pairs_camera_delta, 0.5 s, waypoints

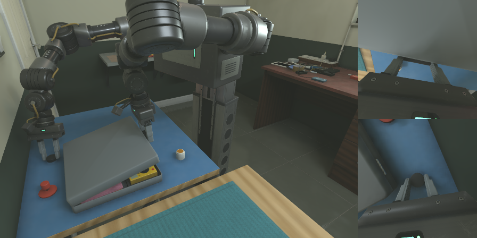R -485 140 802, 7 98 20, -98 11 -19, 35. L -119 53 772, 9 85 53, -46 -43 77, 70. Base. Camera 1329, 0 -87 -49

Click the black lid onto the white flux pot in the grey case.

R: position x=+3 y=-51 z=-20 rotation rx=-0.1 ry=+0.0 rz=+0.1 grip=-35 | L: position x=-16 y=-40 z=-30 rotation rx=+3.3 ry=+3.2 rz=-5.7 grip=-9 | base forward=+0 left=+0 turn_left=+0.0
